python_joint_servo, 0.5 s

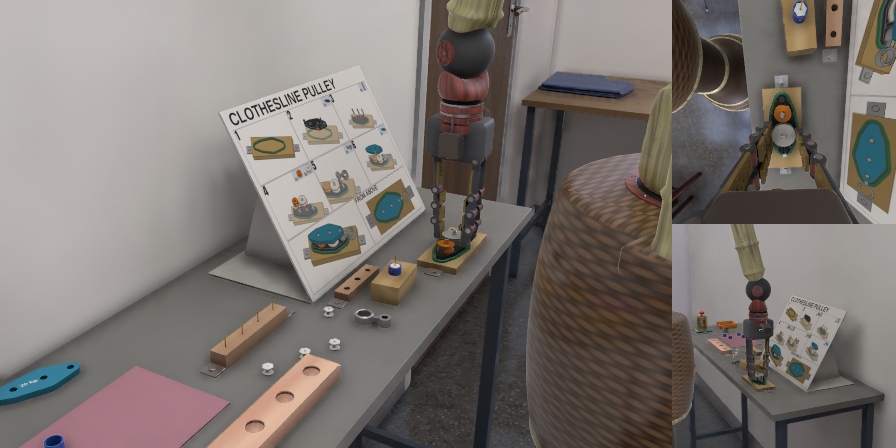R joints 4 10 49 107 -1 14 -116, 422 -26 824, -1 0 -100, 92 39 -1, 35. Torso joints 266. Camera -269 751 1264, 73 -57 -39, -61 -79 0
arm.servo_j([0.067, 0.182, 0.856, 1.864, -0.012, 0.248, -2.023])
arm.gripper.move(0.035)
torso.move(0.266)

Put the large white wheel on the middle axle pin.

arm.servo_j([0.072, 0.183, 0.859, 1.866, 0.012, 0.240, -2.051])
arm.gripper.move(0.049)
